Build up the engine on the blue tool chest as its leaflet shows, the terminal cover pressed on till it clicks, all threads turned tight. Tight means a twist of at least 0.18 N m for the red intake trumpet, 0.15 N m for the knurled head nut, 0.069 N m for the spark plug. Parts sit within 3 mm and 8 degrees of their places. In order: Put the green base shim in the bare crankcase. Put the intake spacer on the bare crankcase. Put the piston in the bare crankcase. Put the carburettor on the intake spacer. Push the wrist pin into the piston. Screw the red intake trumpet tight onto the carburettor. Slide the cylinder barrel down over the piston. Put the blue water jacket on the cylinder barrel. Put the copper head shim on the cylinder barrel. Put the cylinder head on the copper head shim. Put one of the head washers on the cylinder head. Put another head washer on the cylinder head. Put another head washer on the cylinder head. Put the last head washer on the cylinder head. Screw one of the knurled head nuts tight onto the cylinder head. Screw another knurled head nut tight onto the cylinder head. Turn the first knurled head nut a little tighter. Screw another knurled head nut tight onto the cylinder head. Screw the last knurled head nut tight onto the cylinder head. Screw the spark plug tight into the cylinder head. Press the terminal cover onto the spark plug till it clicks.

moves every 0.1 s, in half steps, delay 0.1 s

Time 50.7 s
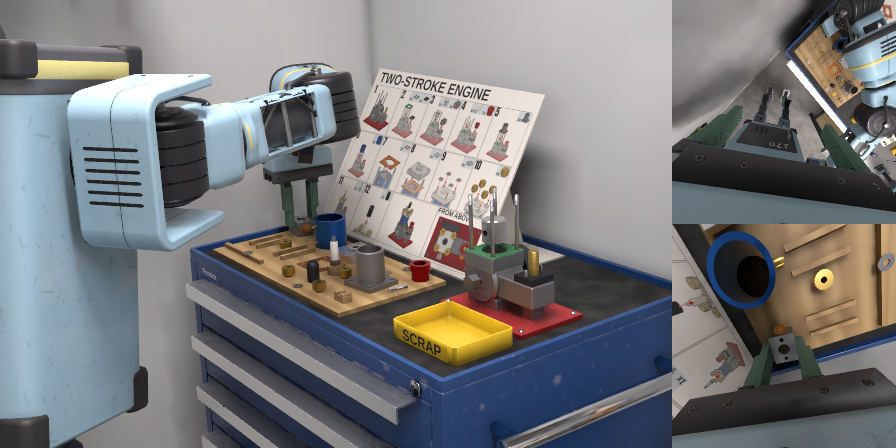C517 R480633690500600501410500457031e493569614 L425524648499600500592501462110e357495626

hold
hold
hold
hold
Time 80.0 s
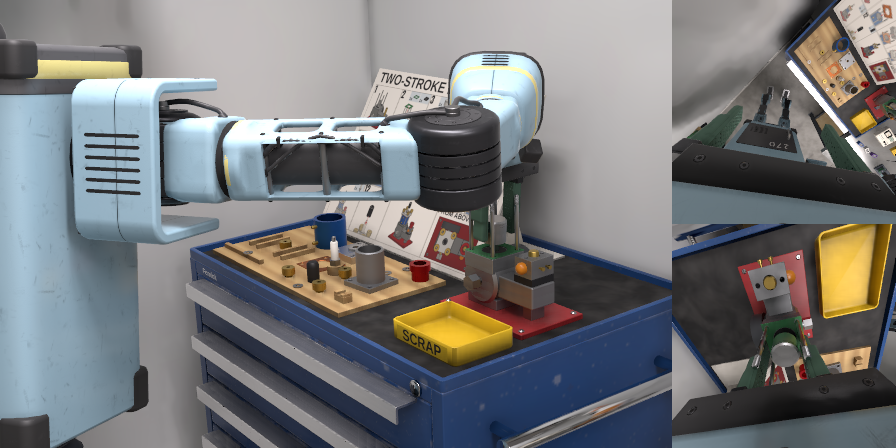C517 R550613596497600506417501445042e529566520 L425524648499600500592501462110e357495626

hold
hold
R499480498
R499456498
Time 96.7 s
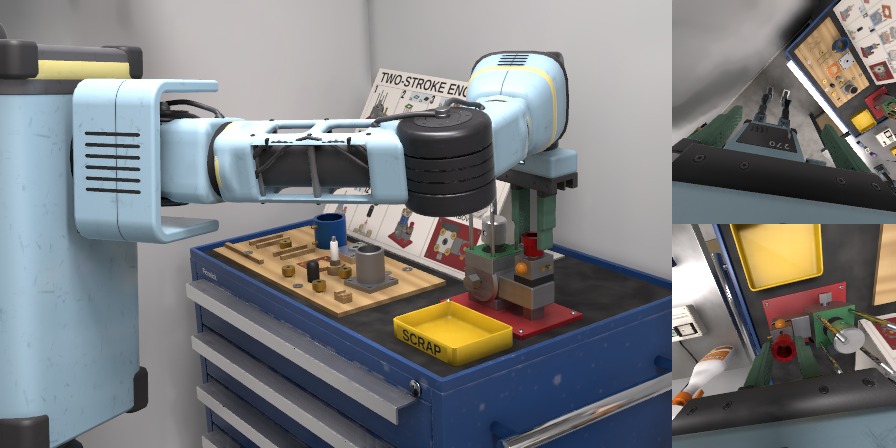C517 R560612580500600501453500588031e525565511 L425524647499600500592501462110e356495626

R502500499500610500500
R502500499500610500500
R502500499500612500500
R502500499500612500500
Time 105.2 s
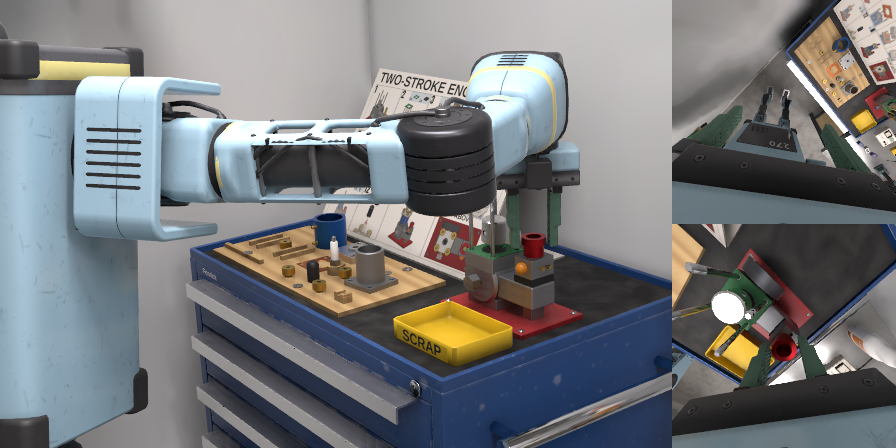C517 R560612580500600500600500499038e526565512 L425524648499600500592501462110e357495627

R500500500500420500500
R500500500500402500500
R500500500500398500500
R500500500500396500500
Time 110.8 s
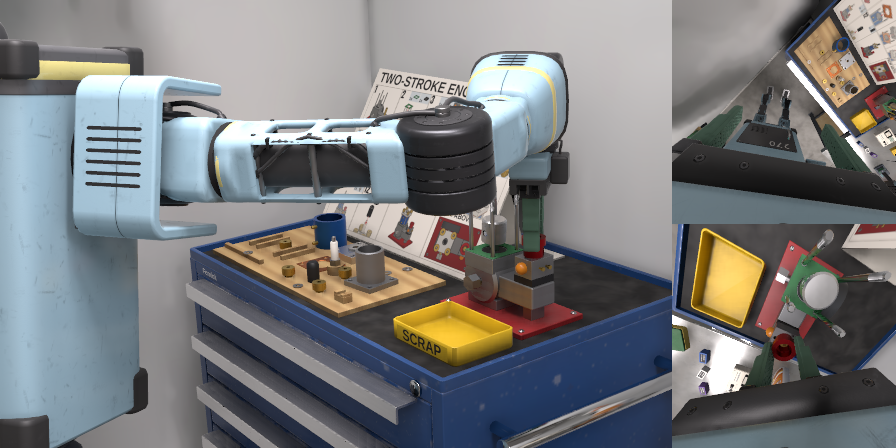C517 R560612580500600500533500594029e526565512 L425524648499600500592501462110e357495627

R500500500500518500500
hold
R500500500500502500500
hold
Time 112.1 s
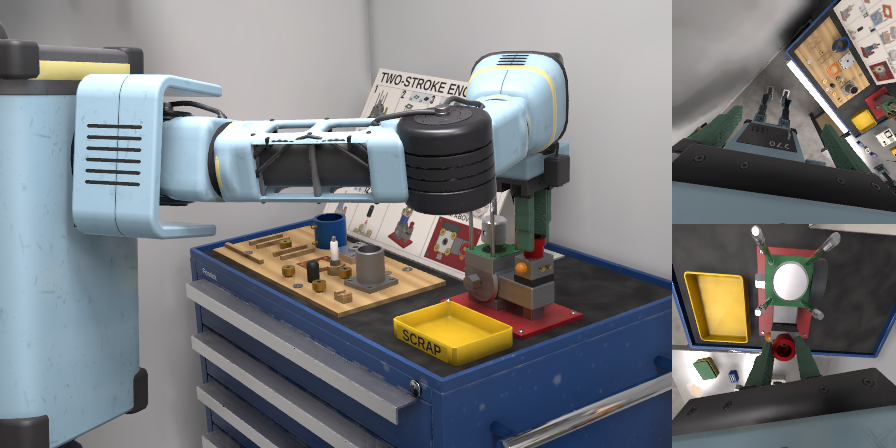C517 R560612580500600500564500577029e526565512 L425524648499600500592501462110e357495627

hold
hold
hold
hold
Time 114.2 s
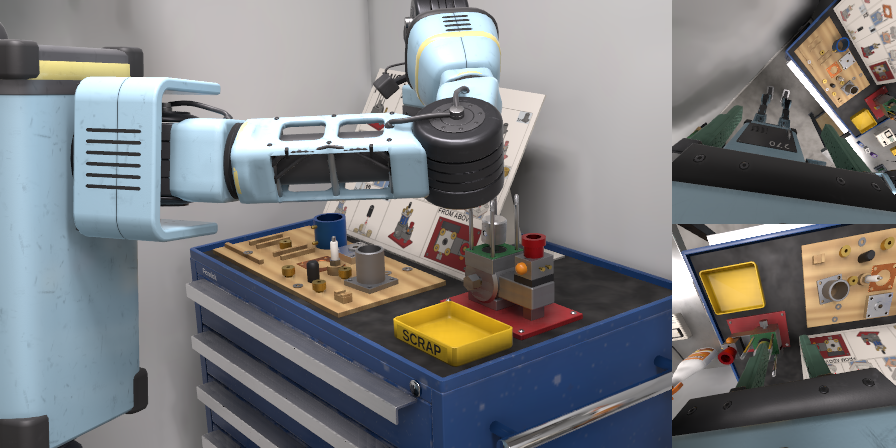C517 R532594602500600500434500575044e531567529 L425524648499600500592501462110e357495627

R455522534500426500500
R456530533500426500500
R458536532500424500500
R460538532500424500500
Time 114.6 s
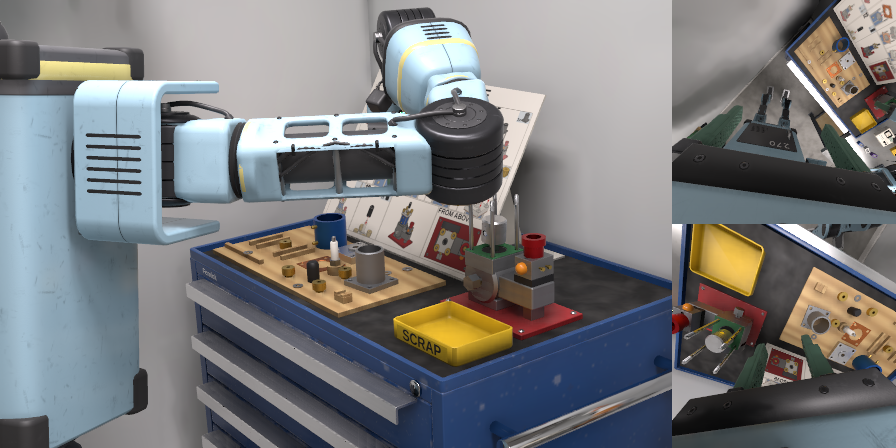C517 R522600609501600500404501527048e532568536 L425524648499600500592501462110e357495627

R460540532501424502500
R460542532501426502504
R462542531500426500500
R463540528500430500500
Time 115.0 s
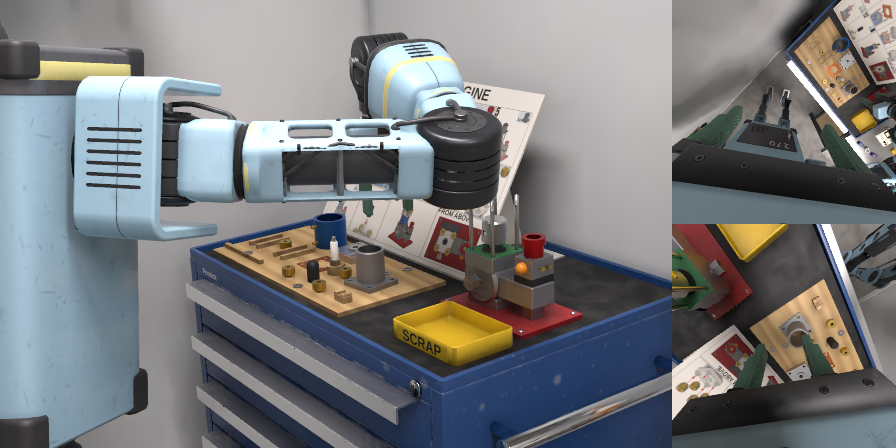C517 R514609616500600500405500470052e532572543 L425524648499600500592501462110e357495627

R469532523500444500500
R480526514500462500500
R491522509502480499500
R497522504500492500500
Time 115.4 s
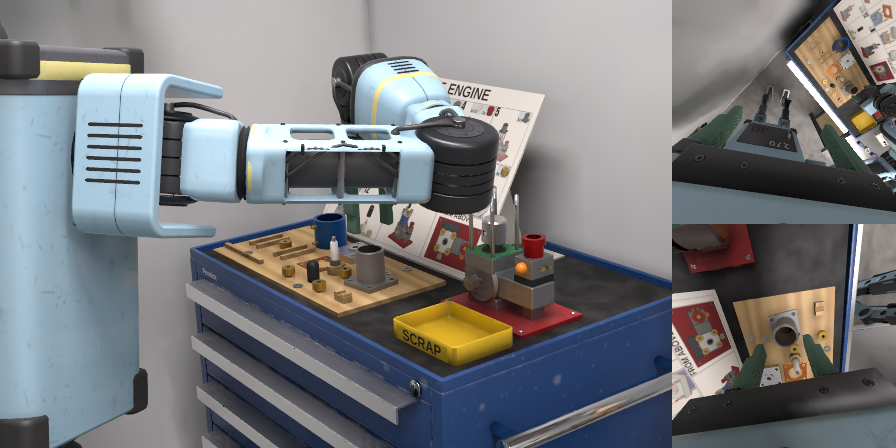C517 R508616620501600500422500437052e532575549 L425524648499600500592501462110e357496627

R500514500
R500504500
hold
hold
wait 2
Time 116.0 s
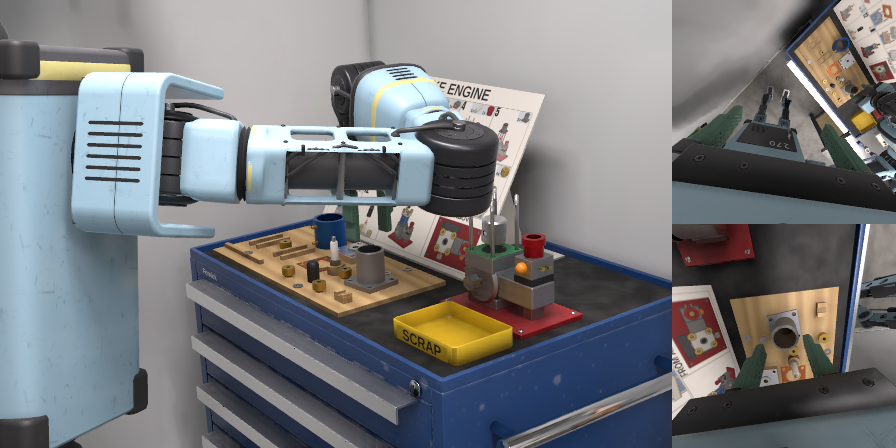C517 R508618621501600500423500436052e531576549 L425524648499600500592501462110e357495627

hold
R499518498503500501500
R500538496e499502485
R500546496e499504489
R500542500
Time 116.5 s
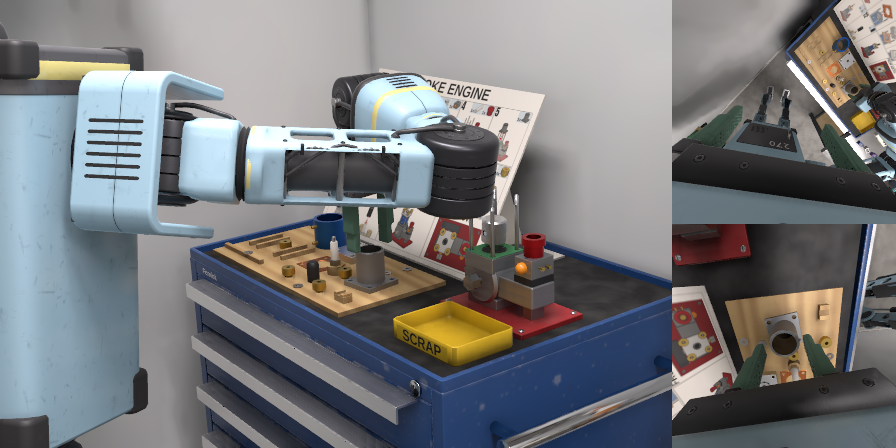C517 R508623620500600501423501436052e531577547 L425524647499600500592501462110e357495627

R500534500
R500518500
R500508500
R500502500
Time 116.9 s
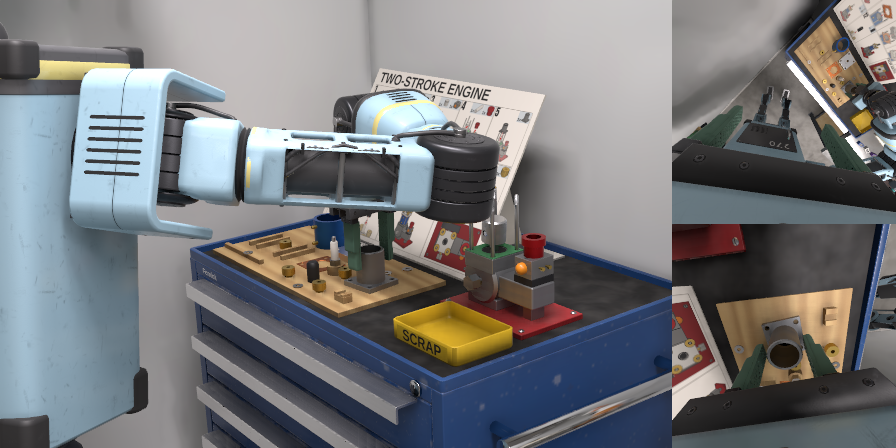C517 R508629620500600501423501436052e531578547 L425524648499600500592501462110e357495627

hold
R500500500500500500478
R500500500
hold
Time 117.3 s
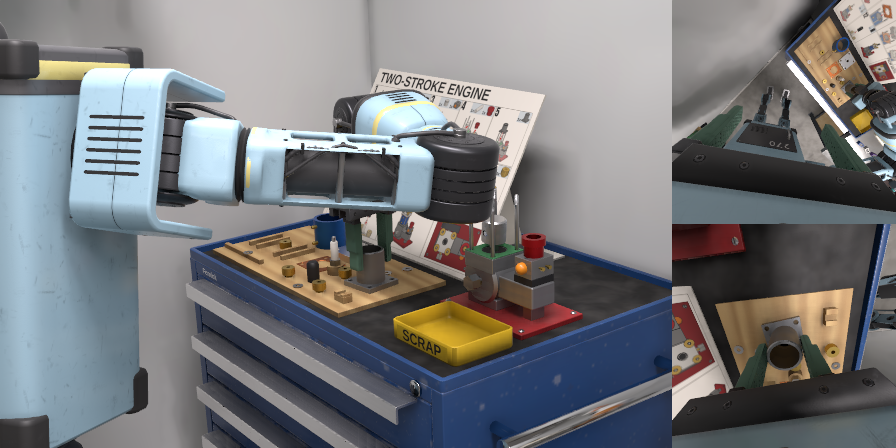C517 R508629620500600501423501436043e531578547 L425524648499600500592501462110e357495627

hold
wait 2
R500478500
R502454499502496499500
R514430493502482499500
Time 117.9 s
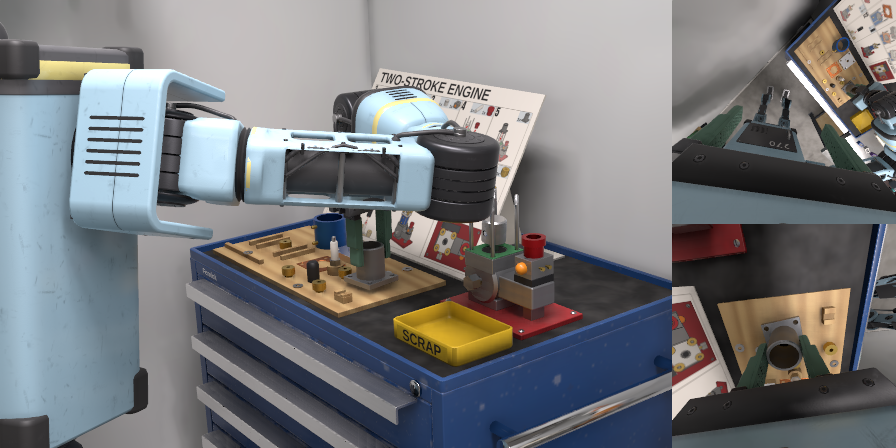C517 R508626620500600501423501436042e531578547 L426524648499600500592501462110e357495627

R528416484500466500500
R543408474500448500500
R553412468499436498500
R559414466499430498500
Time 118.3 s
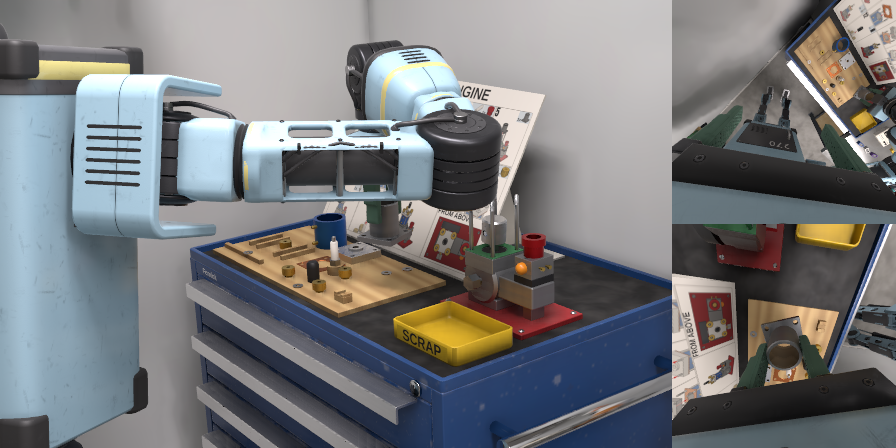C517 R515608616500600502446502416042e532573543 L425524648499600500592501462110e357495627

R561414465500428500500
R565422460500426500500
R572434457499426498500
R579452453499426498500e496480471
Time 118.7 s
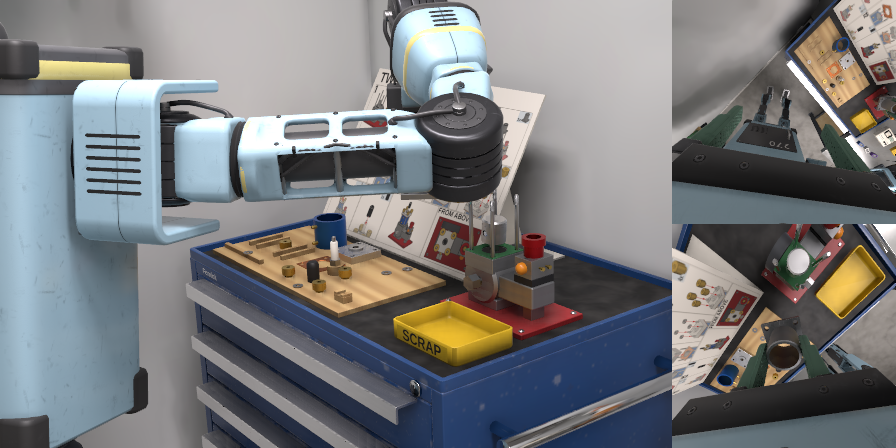C517 R529590608500600502498502400042e532568537 L425524648499600500592501462110e357495627

R583464451499428498500e495474464
R572478457499442498500e495478469
R556488465499456498500e496488479
R538498478499470498500e496494484
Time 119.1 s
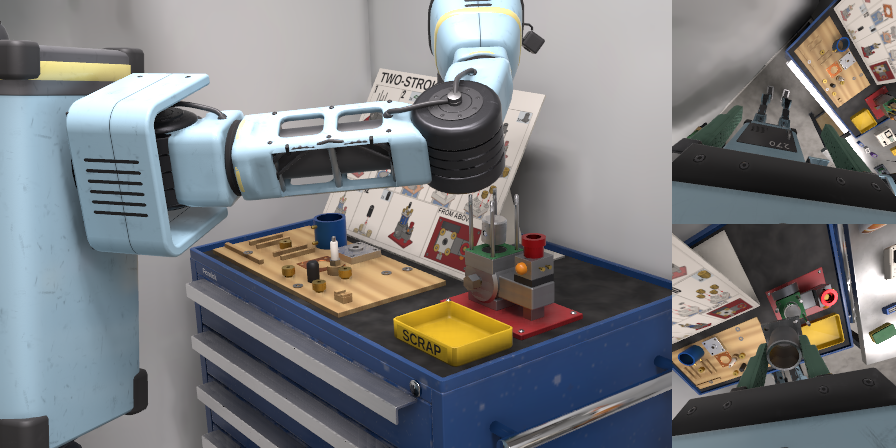C517 R545584598499600501544501410042e531563530 L426524648499600500592501462110e357496627

R522512486499482498500
R511522495499490498500
R502524499
R500516500
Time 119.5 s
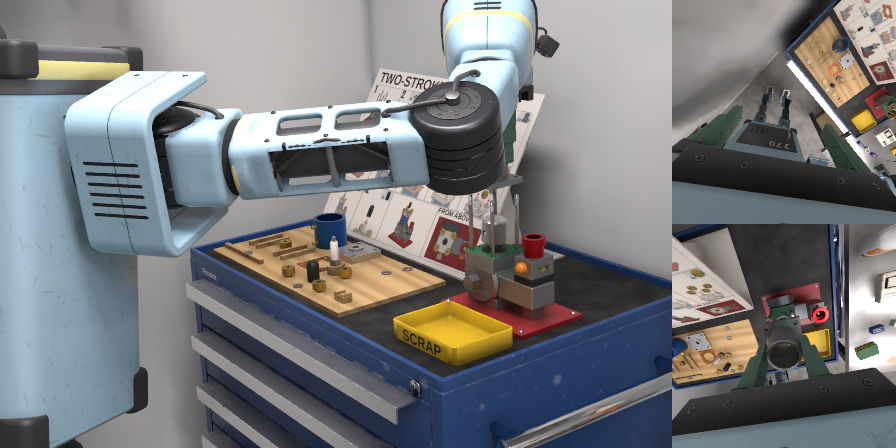C517 R550587595500600501555501417042e530563528 L425524648499600500592501462110e357495627

hold
hold
R498498501
hold
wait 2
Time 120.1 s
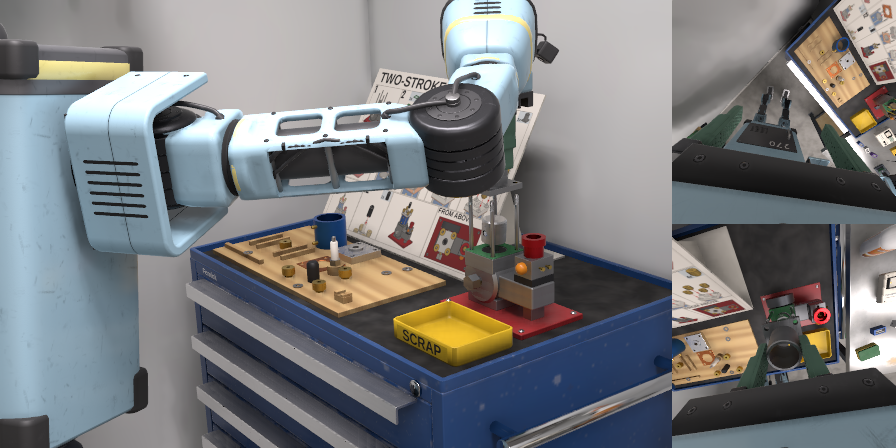C517 R549588595500600501555501416042e530563527 L426524648499600500592501462110e357495626

hold
R501502502
R504506503
R504508503
R502508504
R501508502
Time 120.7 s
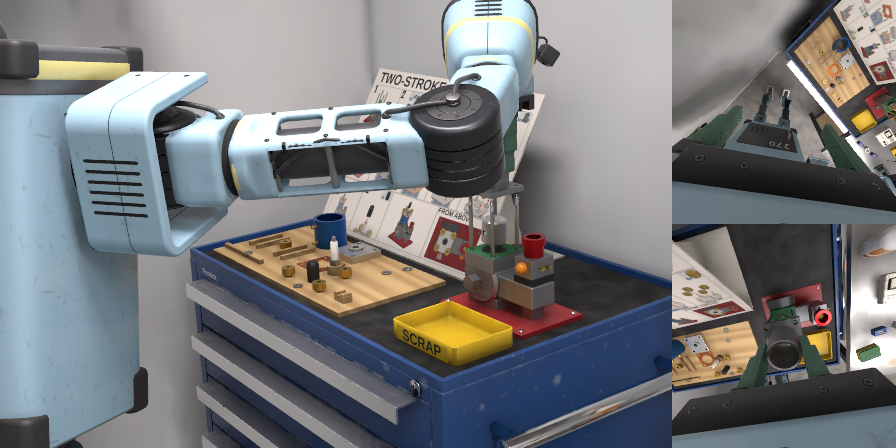C517 R550589596500600501555501416042e530563527 L426524648499600500592501462110e357495627

R500508500
R500506500
R500506500
R500506500
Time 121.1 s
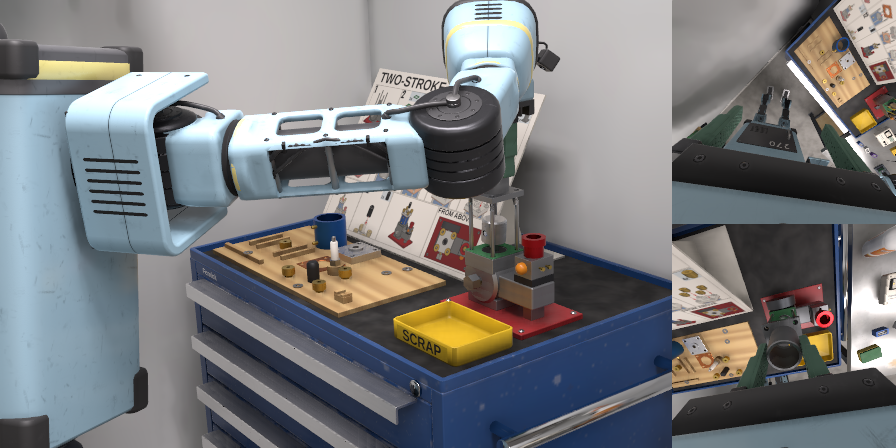C517 R550591596500600501555501416042e530564527 L426524648499600500592501462110e357495627

R500508500
R500510500
R500510500
R499508498
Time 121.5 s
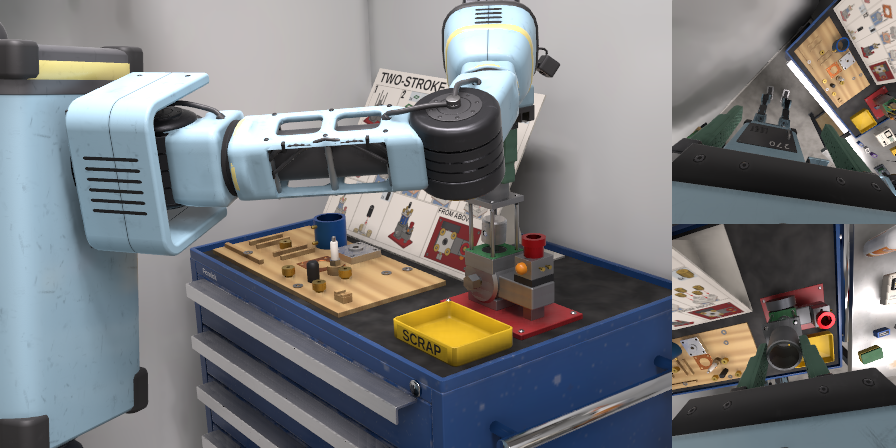C517 R550593596500600501555501416042e530564526 L426524648499600500592501462110e357495627

R497506499
hold
R504500503499500503500
hold
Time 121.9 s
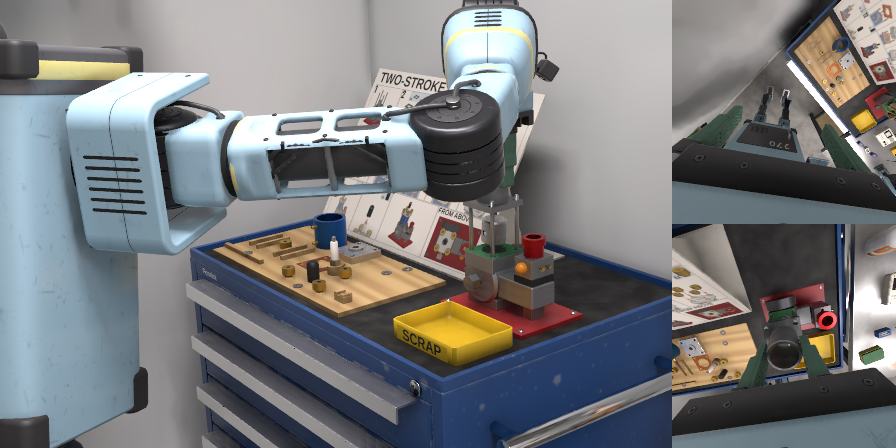C517 R550594596500600501555501416042e530564526 L425524648499600500592501462110e357495627

R502500504500500500500
R499500503
R496500500
R496500497
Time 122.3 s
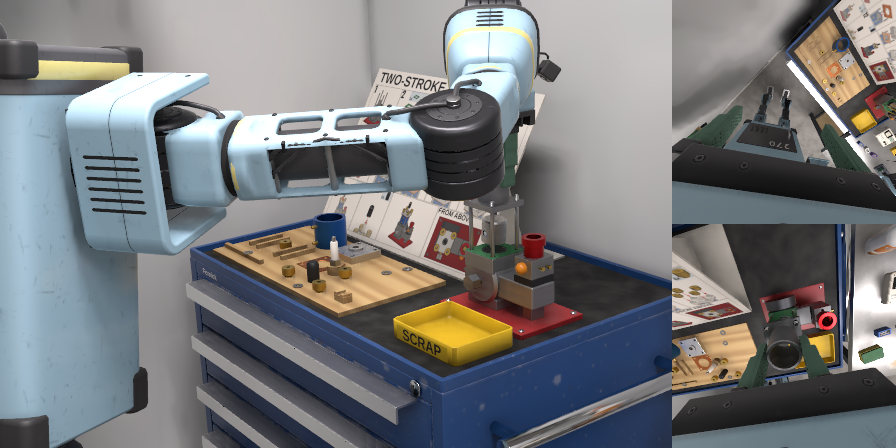C517 R550594596500600500555501416042e530564527 L425524647499600500592501462110e357495627

R498500496
R501500497
R504500500
R504500503
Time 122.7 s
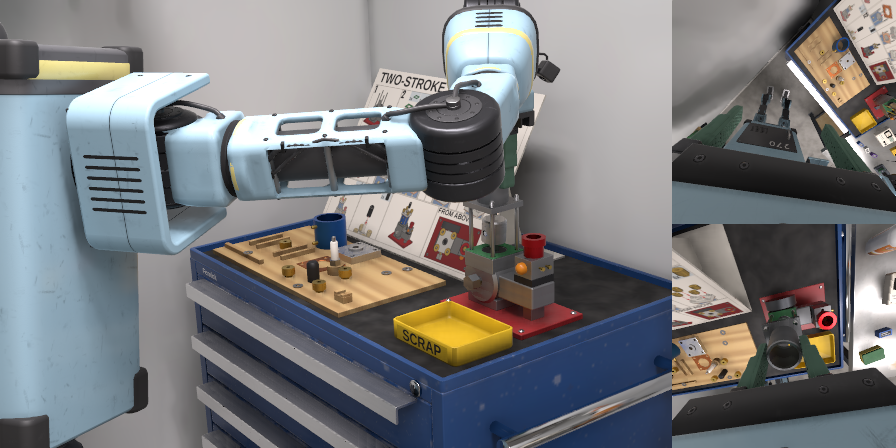C517 R550594596500600501555501416042e530564526 L425524648499600500592501462110e357495627

hold
R498502501
R498506501
R499508498
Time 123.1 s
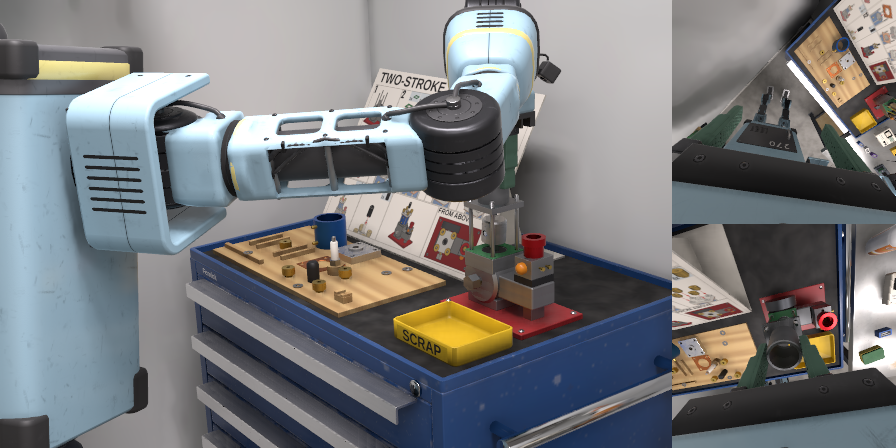C517 R550595596500600501555501416042e530564526 L425524648499600500592501462110e357495627

R499510498
R500510500
R500510500
R500510500
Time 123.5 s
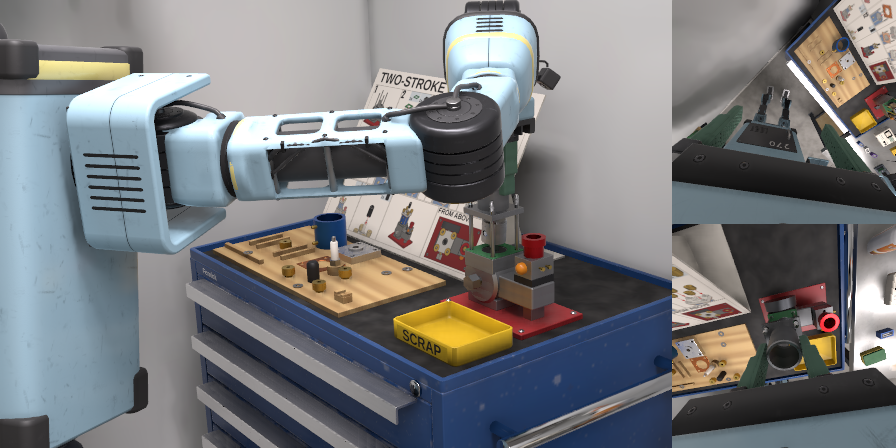C517 R550597596500600501555501416042e530565525 L425524648499600500592501462110e357495627

R500510500
R502508499
R500506500
R500506500
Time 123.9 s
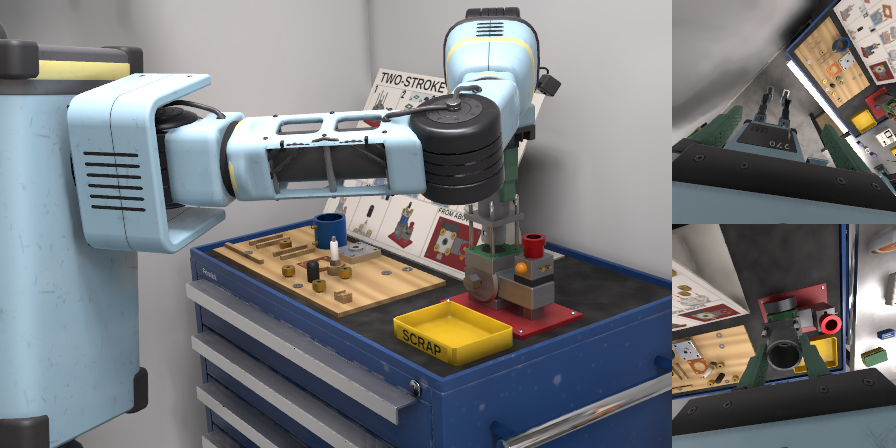C517 R550599596500600501555501416042e530565525 L426524648499600500592501462110e357495627

R500506500
R499506498
R497508499
R498510501
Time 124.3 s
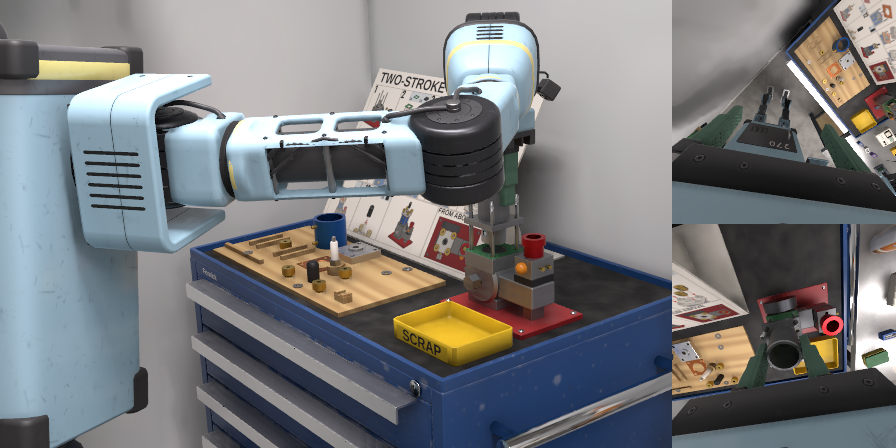C517 R550601596500600501555501416042e530565524 L426524648499600500592501462110e357495627

R500508500
R500508500
R498508501
R498510501
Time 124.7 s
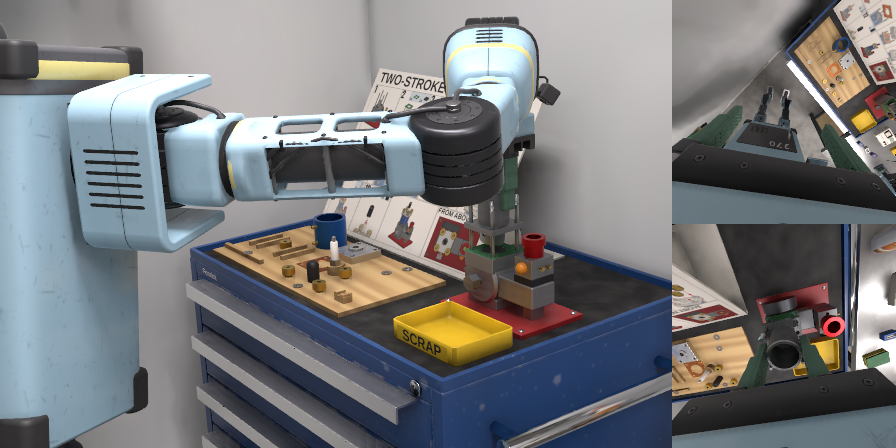C517 R550602596500600501555501416042e530565524 L425524647499600500592501462110e357495626

R498514501
R500500500
hold
hold
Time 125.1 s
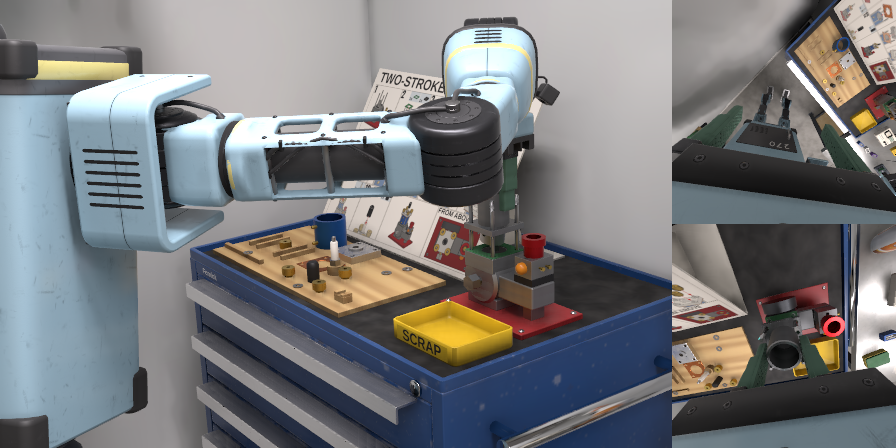C517 R550602596500600501555501416042e530565524 L425524648499600500592501462110e357495627

hold
hold
hold
R498498501
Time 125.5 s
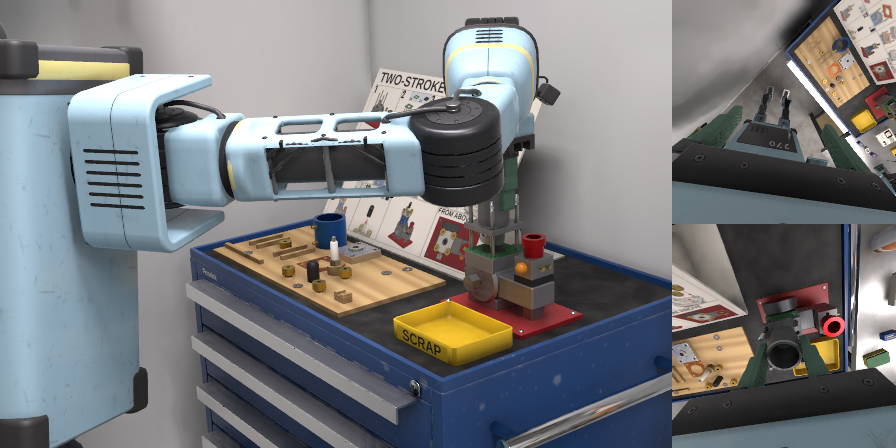C517 R550602596500600501555501416042e530565524 L425524647499600500592501462110e357495627

R498494501
hold
hold
hold
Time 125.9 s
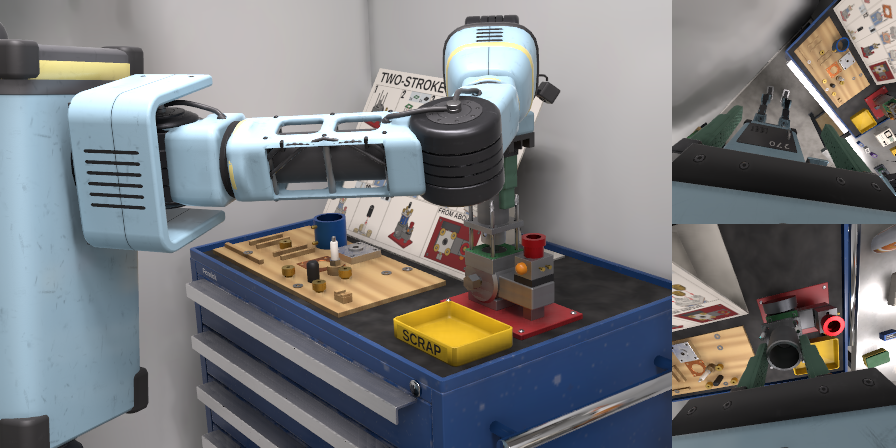C517 R550601596500600501555501416042e530565524 L426524648499600500592501462110e357495627

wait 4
R501500502
R504502503
R504504503
R503506501
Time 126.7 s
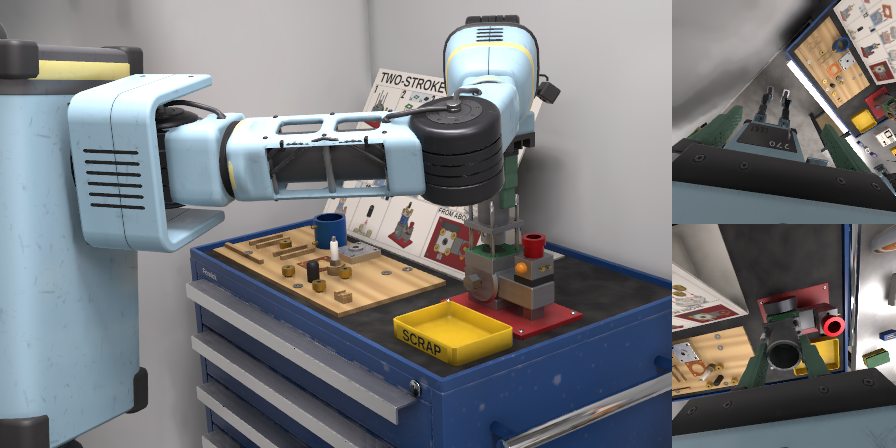C517 R550602596499600501555501416042e530565524 L425524647499600500592501462110e357495626

R501508502
R501500502500500500500
hold
R501498502
